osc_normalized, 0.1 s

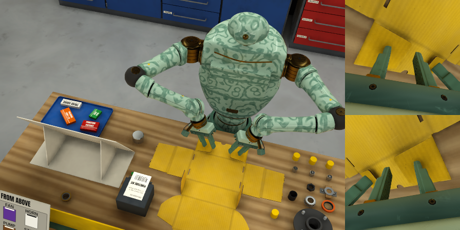R 437 -71 33, 15 42 -90, -35 -83 -44, 40. L 443 51 32, 11 -42 -90, 31 -85 43, 40. Base. Camera 1459 7 1359, -65 -16 -75, -25 97 1

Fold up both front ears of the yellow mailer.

[0.002, -0.037, 0.089, -0.068, 0.003, -0.003, 0.27, 0.003, 0.035, 0.092, 0.073, -0.004, 0.000, 0.27, 0.000, 0.000, 0.000]
